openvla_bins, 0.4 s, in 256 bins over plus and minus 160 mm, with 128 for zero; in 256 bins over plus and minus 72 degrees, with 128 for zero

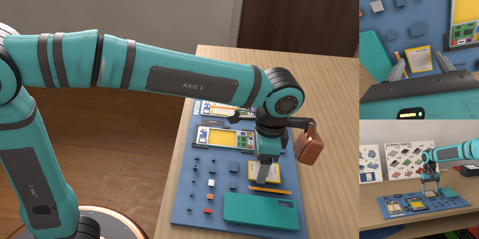R 201 115 850, -2 77 64, 11 -63 76, 77. Camera 666, 2 -77 -64

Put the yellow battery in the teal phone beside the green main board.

128 129 128 128 128 128 179
